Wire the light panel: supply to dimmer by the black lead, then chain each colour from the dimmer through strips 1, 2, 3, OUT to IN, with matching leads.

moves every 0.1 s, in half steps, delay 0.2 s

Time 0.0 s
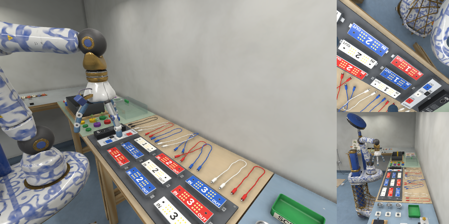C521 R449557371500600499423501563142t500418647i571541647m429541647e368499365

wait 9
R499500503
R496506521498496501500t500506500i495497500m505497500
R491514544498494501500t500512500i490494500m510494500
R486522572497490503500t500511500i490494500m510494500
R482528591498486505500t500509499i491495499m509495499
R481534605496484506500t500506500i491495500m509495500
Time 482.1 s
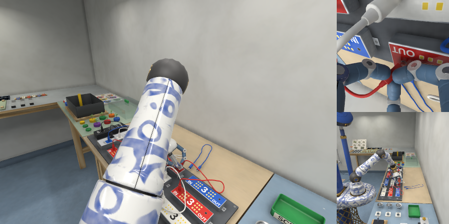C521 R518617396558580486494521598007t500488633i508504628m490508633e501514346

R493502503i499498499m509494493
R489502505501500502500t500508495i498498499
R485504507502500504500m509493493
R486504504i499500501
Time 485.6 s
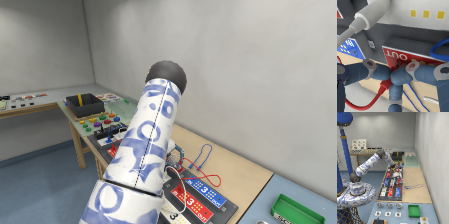C521 R517619396558580486494521598005t500489633i506503627m491510633e501515347

hold
hold
Ri501500502m510491492
hold
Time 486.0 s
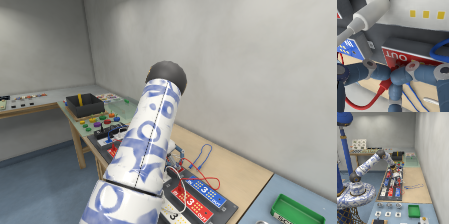C521 R517619396558580486494521598005t500489633i506503627m491510633e501515347

Rt500507495m508493493
R497504499t500503499i500500501m503497498
R497500499499502503500t500499500i501500500m499500500
R500490500500506524500i501501500m499501500
R504476500500512548500t500498500i502501500m498501500
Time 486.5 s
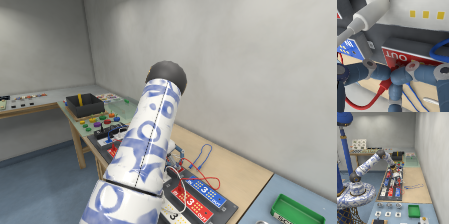C521 R516619396557581486494521598006t500488633i506503628m490510634e501515347

R508468499510510561500t500497500i503502500m498501500
R506472499520504563500t500494500i505503501m495502500
R504478498525500557500t500494500i507504503m495501500e589478425
R504486498522500549500t500504499i502502505m502495499
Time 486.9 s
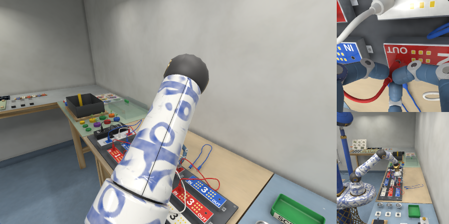C521 R516614396518598491492510599015t500483633i510505628m487512633e516509337

R504492500514500531500
R503496501507500515500i498499502
R498500501t500505500i496498501m504497500
Rt500504500i496497500m504497500
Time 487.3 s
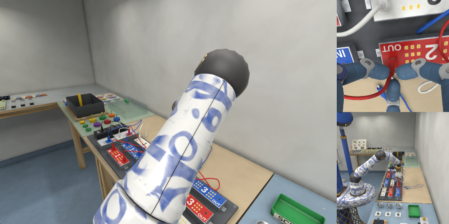C521 R516613396500600500491500600010t500488632i511507633m489507633e527508327

Rt500504500i496497500m504497500
Rt500499500i495497500m500500499
Rt500500499i499500499m501499499
Rt500504498i496498496m505497496
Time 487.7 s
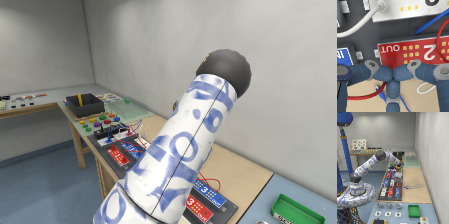C521 R516613396500600500491500600002t500491633i507504633m492505633e527508327

Rt500506497i494497495m507495496
Rm506496496
hold
hold
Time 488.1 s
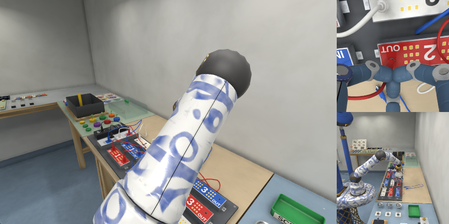C521 R516613396500600500491500600000t500492632i506504632m494503631e527508327

R500504500
R500510500
R500516500
R499518498m505498497
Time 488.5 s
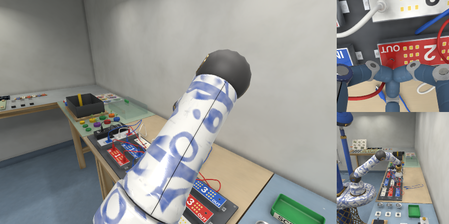C521 R516614396500600500491500600000t500493632i506504632m494503631e527509328

R499522498t500504498i494496495
R498528501t500505498i492495495m507497496
R498530501t500506497i491495494m509496495
R498530501t500507497i491494493m511496495
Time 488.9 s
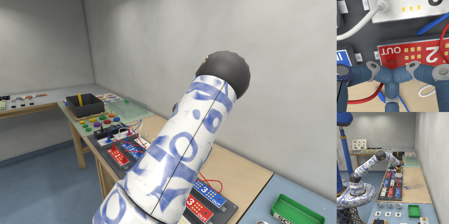C521 R516615396500600500491500600000t500493630i506504631m493502629e527509329

Rt500507497i490494493m512495495
Rt500508496i489493492m513494494
hold
hold
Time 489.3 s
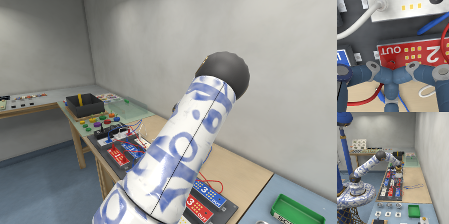C521 R516616396501600500491500600000t500493629i505503630m492502629e527509329

R502502504500500500500
hold
Rm513495492
R499502498i489494490m512495491
Rt500507494m512495491
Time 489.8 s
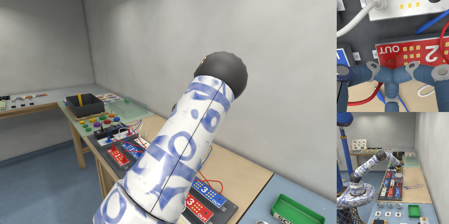C521 R516616397501600500491500600000t500494631i505504631m493502631e526509329

Rt500507495i489494491
Rt500505497i493496494m508497495
R502494499t500503498i495497495m506498496
R500488500t500496500i501500498m500502499
R500484500t500490501i508504500m493505501
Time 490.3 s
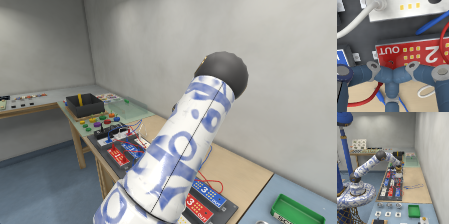C521 R516616397501600500491500600000t500494631i505504631m493503631e526509329

R500484500t500489502i510505501m491506502
hold
R499496498t500499500i502501501m498501501
Rt500506500i496498501m504498501
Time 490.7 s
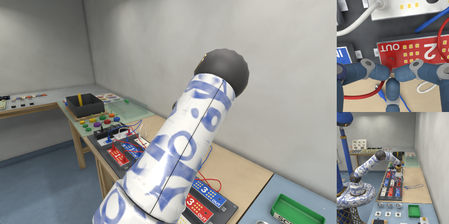C521 R516613397501600500491500600017t500483633i514508632m486508632e526508328

R500500500499500503500i496498500m504498500
Rt500505500i496498500m505497500
R502500499t500505500i496497500m505497500
R499502498t500504500i496497500
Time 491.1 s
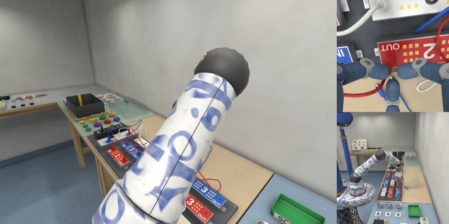C521 R516613397500600500491500600009t500488633i511507633m489506633e527508328

R499508498t500505500i496497500m505497500
R498514501t500505500i495498500m505497500
R498518501t500505500i495497500m505497499
R499520498t500505500i494497499m505497500
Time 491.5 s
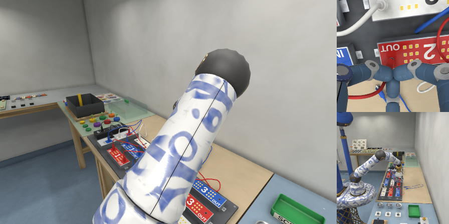C521 R516614396500600500491500600000t500493633i508504633m493504633e527508328

R501522497t500506499i493496498m506497498
R502518499t500502498i496498497m502498497
R500514500m502498497
hold
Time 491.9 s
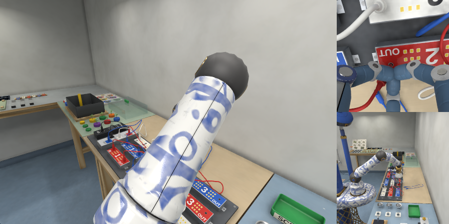C521 R516617396500600500491500600000t500495635i507505636m494504636e527510329

Rt500507494i490493492m510494492
Rt500510493i487492489m513492489
Rt500510493i487492489m513492489
Rt500509493
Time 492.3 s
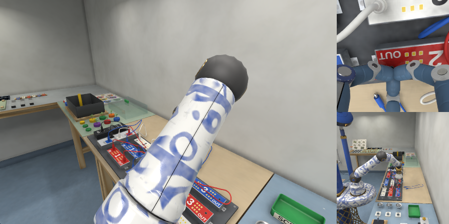C521 R516619396500600500491500600000t500494634i507504635m494504635e527511330

R500500500t500508494i488493490m512493490
Rt500505496i492495494m508496494
Rt500502498i496498497m504498497
hold
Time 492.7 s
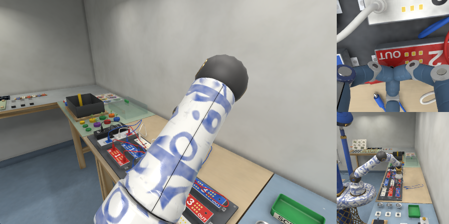C521 R516619396500600500491500600000t500494634i506504635m494503635e527511330

Ri495498496m505498496
Rt500503497i495497496m505498496
hold
R500498500t500502497i496498496m504499496
R500494500t500497499i501501498m499502498
R500490500t500489500i507504499m492506499
R500482500t500487500i510506499m490507499
R502474499m491505500
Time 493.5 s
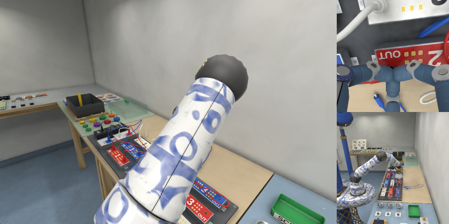C521 R516618396500600500491500600001t500492632i507505633m493505633e527510329

R504460498t500496500i505503500m495502500
R507452497i502501500
R506452495
R505464496
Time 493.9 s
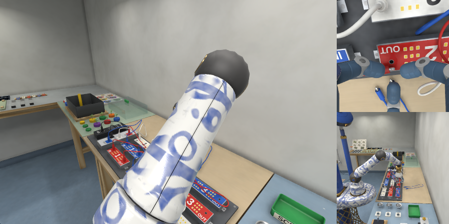C521 R516612396500600500491500600023t500480633i516510633m483510633e526507326

R502482499t500501500m500499500
Ri500499500m501499500
hold
hold
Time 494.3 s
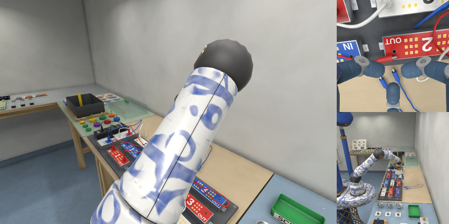C521 R517606396500600500491500600023t500481633i517510632m483510633e525504324

R505504498508506507500
R509510496515514518500e538504468
R516518493522524530500e557512450
R518524492526528539500
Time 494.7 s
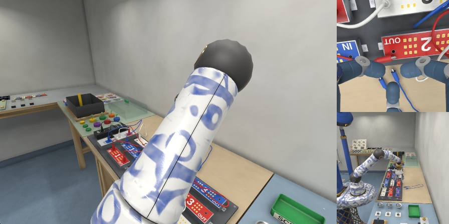C521 R518606396497600503494496600022t500481633i517509632m484509633e529505322

R518526492528528542500
R519524494524526539500
R515522495518520529500
R507520497510512517500
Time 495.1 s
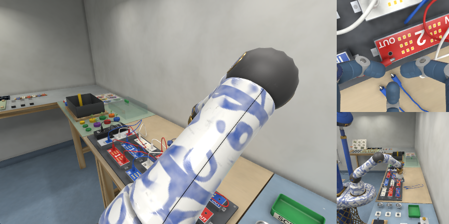C521 R520611394473594523516480597022t500481633i517509632m484509633e543511310

R502514499
hold
hold
hold
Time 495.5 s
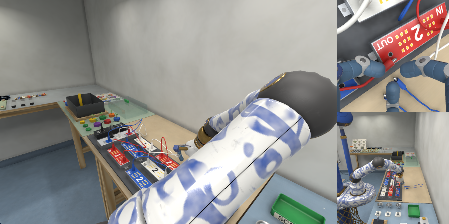C521 R521615394465589531525477594022t500481633i517509632m484509633e547515307

R499500498e494492505
Re474476516
R500502500e458464528
Re450462531
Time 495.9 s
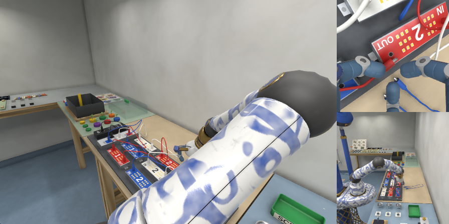C521 R521615394465589531525477594022t500481633i517509632m484509633e545513308

Re450464531
Re450468531
Re449472532
Re447476533
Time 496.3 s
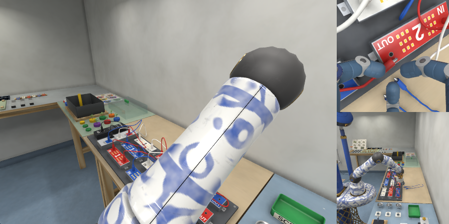C521 R521615394465588531525477594022t500481633i517509632m484509633e535505314

Re445480534
Re459486525
hold
hold
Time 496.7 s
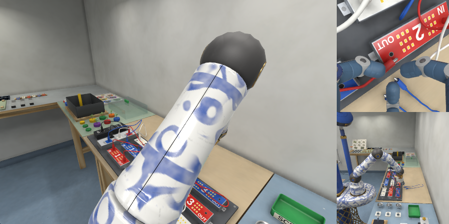C521 R521615394465588531525477594022t500481633i517509632m484509633e525501320

hold
hold
R499510498
R498518495503498501500
R498518496
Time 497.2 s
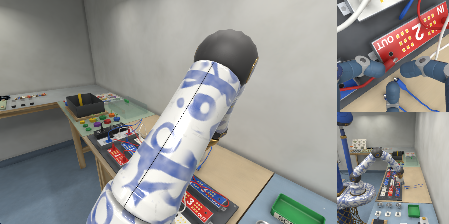C521 R521615394465589531525477594022t500481633i517509632m484509633e525502321

R499514498500498500500
R500514500
R500512500
R500510500
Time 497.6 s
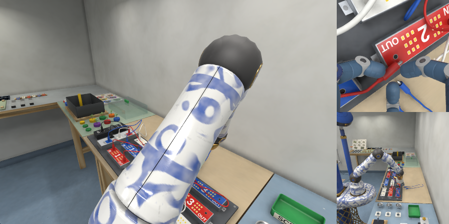C521 R521618393464588531524476594022t500481633i517509632m484509633e527504322

R500508500
hold
hold
hold
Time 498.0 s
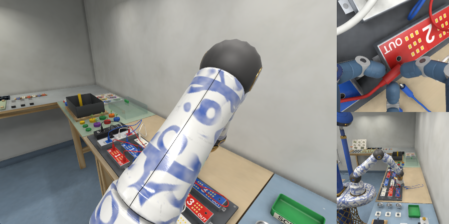C521 R521621394465588531524476594022t500481633i517509632m484509633e528505322

Rt500503500i498499500m502499500
Rt500505500i496498500m504498500
Ri496498500m504497500
Rt500504500i496498500m504497500
Rt500504500i496498500m504498500
